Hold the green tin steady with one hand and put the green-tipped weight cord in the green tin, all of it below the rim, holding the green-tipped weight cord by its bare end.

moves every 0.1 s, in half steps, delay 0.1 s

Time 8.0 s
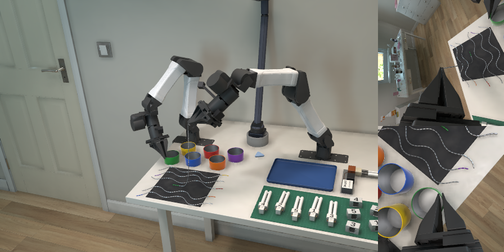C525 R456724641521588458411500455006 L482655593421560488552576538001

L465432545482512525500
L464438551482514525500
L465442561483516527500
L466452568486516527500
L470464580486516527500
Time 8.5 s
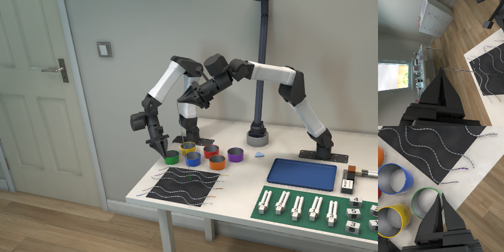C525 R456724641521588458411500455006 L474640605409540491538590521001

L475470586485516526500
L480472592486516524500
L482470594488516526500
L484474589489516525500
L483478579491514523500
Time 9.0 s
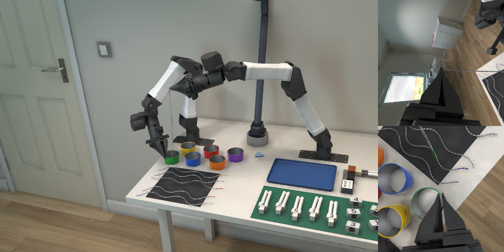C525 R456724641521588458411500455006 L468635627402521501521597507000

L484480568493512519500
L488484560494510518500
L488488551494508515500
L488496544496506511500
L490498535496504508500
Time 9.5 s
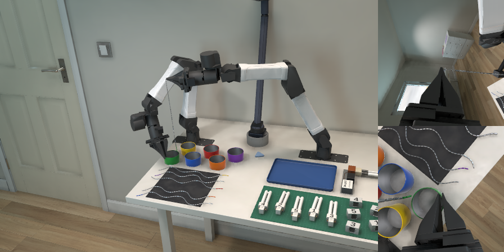C525 R456724641521588458411500455006 L464631642401507509507600501000

L491498526498502507500
L494500515
hold
hold
hold
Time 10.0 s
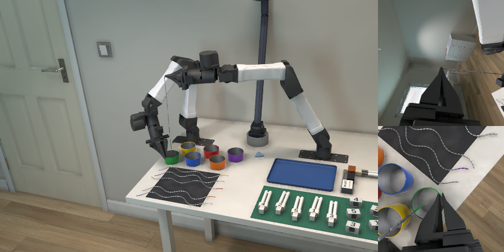C525 R456724641521588458411500455006 L463630646401503511503600500000

hold
hold
hold
hold
hold
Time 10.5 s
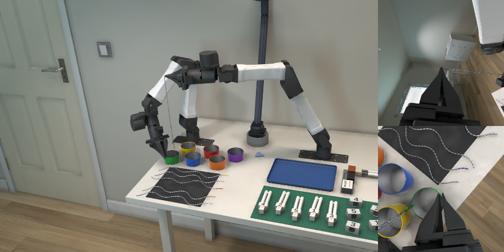C525 R456724641521588458411500455006 L463630646401503511503600500000

hold
hold
hold
hold
hold
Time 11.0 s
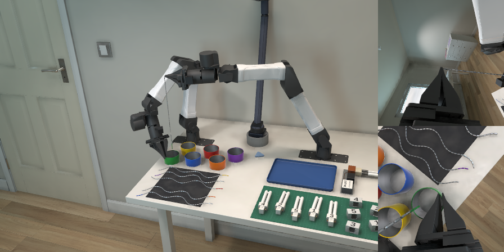C525 R456724641521588458411500455006 L463630646401503511503600500000

hold
hold
hold
hold
hold
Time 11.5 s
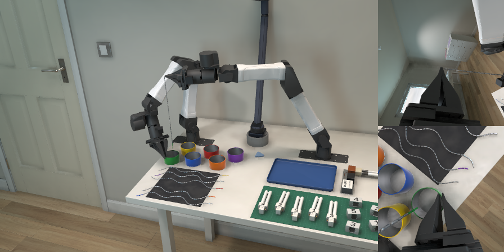C525 R456724641521588458411500455006 L463630646401503511503600500000

hold
hold
hold
hold
hold
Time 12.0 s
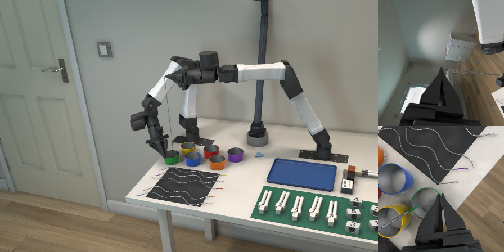C525 R456724641521588458411500455006 L463630646401503511503600500000

hold
hold
hold
hold
hold
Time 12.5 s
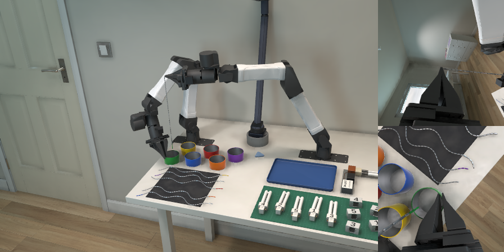C525 R456724641521588458411500455006 L463630646401503511503600500000

hold
L497520500496502495500
L497540500494502490500
L500562503494502484500
L500580500493502482500
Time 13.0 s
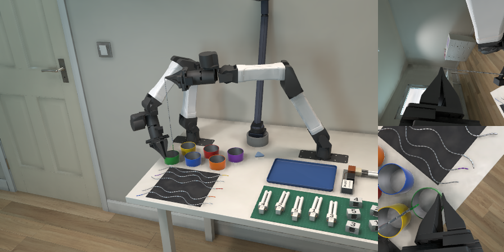C525 R456724641521588458411500455006 L463635646401508511508600497000

L501594502493504480500
L504596499492504481500
L506592498492504481500
L506594495489502478500
L503590497489502478500
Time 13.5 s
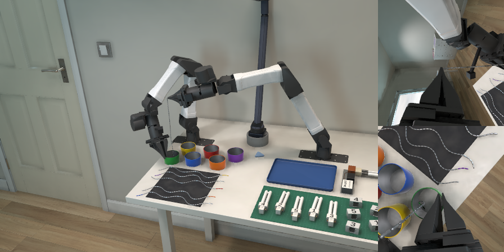C525 R456724641521588458411500455006 L464659646405527513526596490000

L500596497489504475500
L500606494491504474500
L500612500490504472500
L500610497490502472500
L499606490490502472500
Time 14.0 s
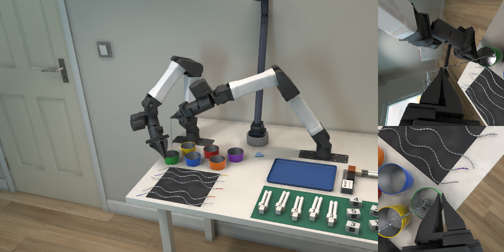C525 R456724641521588458411500455006 L464682647413547513544588480000

L499602493488504473500
L498598501489504475500
L499590496491502476500
L499582498492502478500
L495570504492504481500
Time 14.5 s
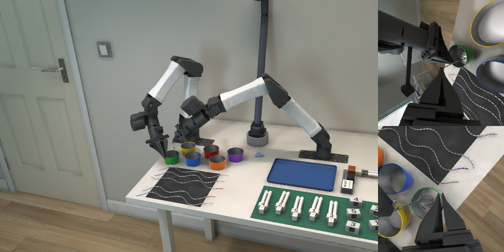C525 R456724641521588458411500455006 L464706645426566510562574472000

L491562508493504482500
L488554510493502482500
L488550507493502485500
L490544506
L491540505
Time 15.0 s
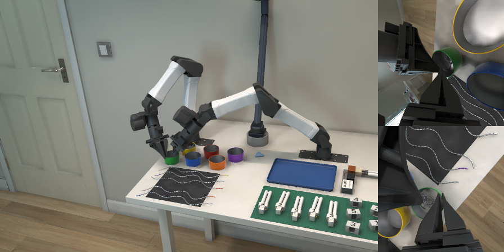C525 R456724641521588458411500455006 L462719647435576507570563466000

L493526504
hold
L497504500
hold
hold
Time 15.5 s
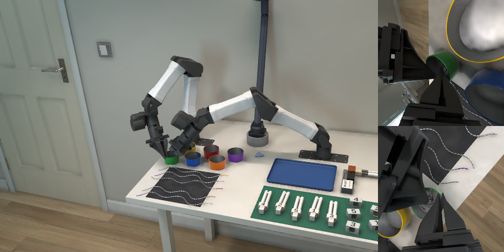C525 R456724641521588458411500455006 L461723647436576507570563466000

hold
hold
hold
hold
hold
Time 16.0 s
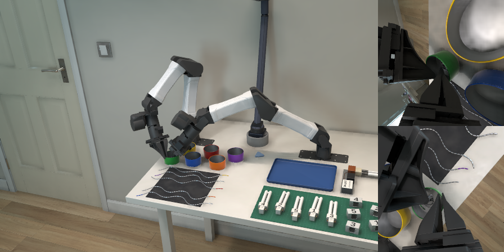C525 R456724641521588458411500455006 L461723647436576507570563466000

hold
hold
hold
hold
hold
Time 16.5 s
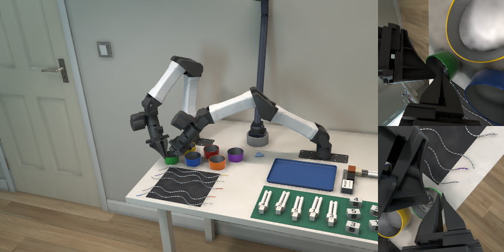C525 R456724641521588458411500455006 L461723647436576507570563466000

hold
hold
hold
hold
hold
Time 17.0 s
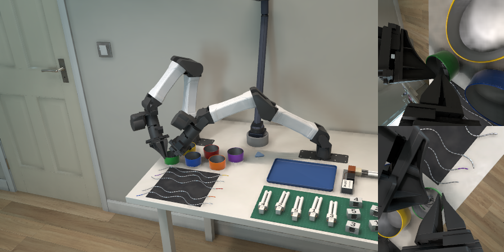C525 R456724641521588458411500455006 L461723647436576507570563466000

hold
hold
hold
hold
hold
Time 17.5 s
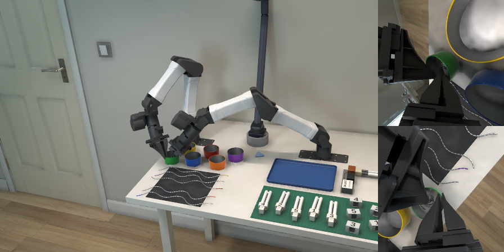C525 R456724641521588458411500455006 L461723647436576507570563466000

hold
hold
L498504501499500498513
hold
L500502500500500500500
L503506500
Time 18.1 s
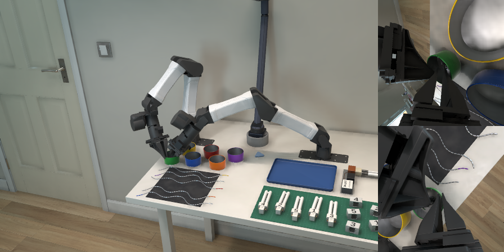C525 R456724641521588458411500455006 L460723647435576507570563467013

L504498505500500500500
L503478500503500503500
L504462502502500506500
L504450505504500507500
R500500500500500500513 L509440498504498507500
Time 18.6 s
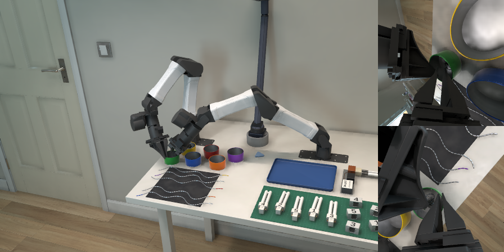C525 R456724641521588458411500455006 L461718647434574508569565468013

L518428500502500509500
L534424497502500509500
L549430496504498507500
R500492500 L565442493504498507537
R500476500 L575454492504498507500
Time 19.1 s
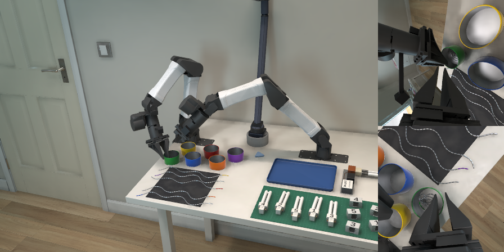C525 R456724641521588458411500455019 L470702646429570509565570470015

R494456502 L576464491504498507500
R481442505 L562472493
R465438514 L543480495503500503500
R446442522 L522488498501500502500
R435450528500500500531
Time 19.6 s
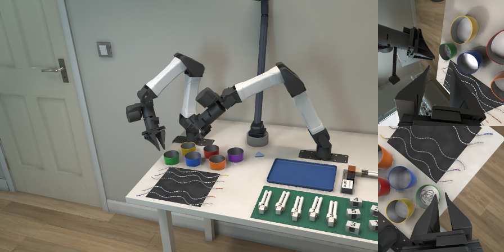C525 R449711644521588458411500455019 L483697645426567510562573471050

R429454531
R435460528 L503496497
R447470524
R463480518
R481490511
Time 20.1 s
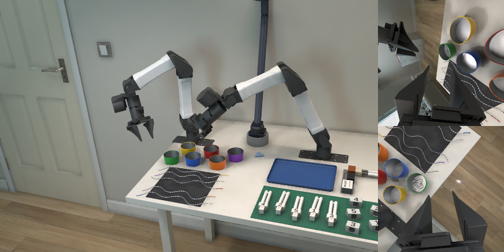C525 R436702650521588458411500455050 L483697645426567510562573471050

hold
hold
hold
hold
hold
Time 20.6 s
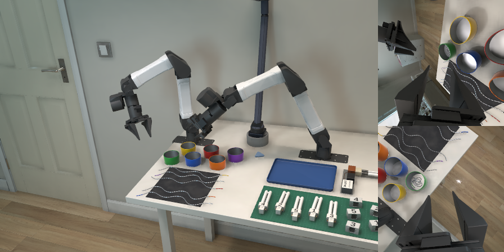C525 R435702650521588458411500455050 L483697645426567510562573471050

hold
hold
hold
hold
hold
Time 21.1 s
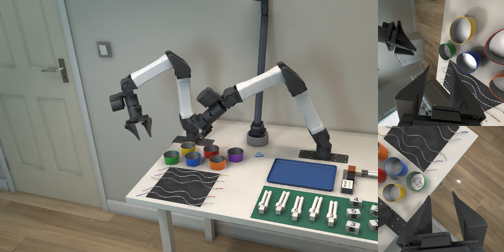C525 R435702650521588458411500455050 L483697645426567510562573471050

done
